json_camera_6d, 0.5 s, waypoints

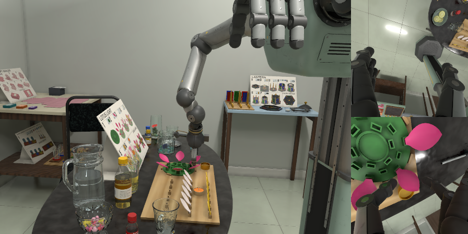R 88 181 1358, 3 82 57, 17 -56 81, 48, tips 0 -34 145, 23 102 130, 0 32 147, -23 101 130. L 106 -110 413, -3 97 22, -13 -22 97, 126, tips 0 76 145, 23 -74 147, 0 -74 147, -23 -74 147. Base. Camera 530, 3 -97 -22
{"right": {"position": [0.088, 0.181, 1.358], "rotation": [-0.985, -0.076, 0.156, 0.171, -0.564, 0.808], "gripper": 0.048, "thumb": [0.000, -0.034, 0.145], "index": [0.023, 0.102, 0.130], "middle": [0.000, 0.032, 0.147], "ring": [-0.023, 0.101, 0.130]}, "left": {"position": [0.106, -0.110, 0.413], "rotation": [-0.991, -0.001, -0.135, -0.131, -0.224, 0.966], "gripper": 0.126, "thumb": [0.000, 0.076, 0.145], "index": [0.023, -0.074, 0.147], "middle": [0.000, -0.074, 0.147], "ring": [-0.023, -0.074, 0.147]}, "base": [0.000, 0.000, 0.000]}

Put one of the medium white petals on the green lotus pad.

{"right": {"position": [0.078, 0.156, 1.311], "rotation": [-0.869, -0.201, 0.453, 0.492, -0.457, 0.741], "gripper": 0.049, "thumb": [0.000, -0.034, 0.145], "index": [0.023, 0.103, 0.129], "middle": [0.000, 0.032, 0.147], "ring": [-0.023, 0.102, 0.129]}, "left": {"position": [0.106, -0.110, 0.413], "rotation": [-0.991, -0.002, -0.135, -0.131, -0.224, 0.966], "gripper": 0.126, "thumb": [0.000, 0.076, 0.145], "index": [0.023, -0.074, 0.147], "middle": [0.000, -0.074, 0.147], "ring": [-0.023, -0.074, 0.147]}, "base": [0.000, 0.000, 0.000]}
